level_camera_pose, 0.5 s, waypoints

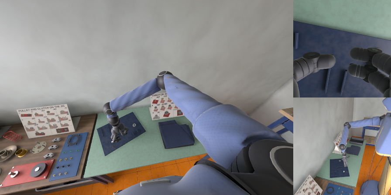R -230 879 396, 7 100 -7, -76 1 -65, 21, tips 0 -23 159, 15 21 161, -15 21 160. Base. Camera 1734, 0 69 72, 100 0 0
R443720349507600493424501435021t500500500i500500500m500500500 B500500500

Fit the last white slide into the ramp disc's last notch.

R420727342505600493414501449021
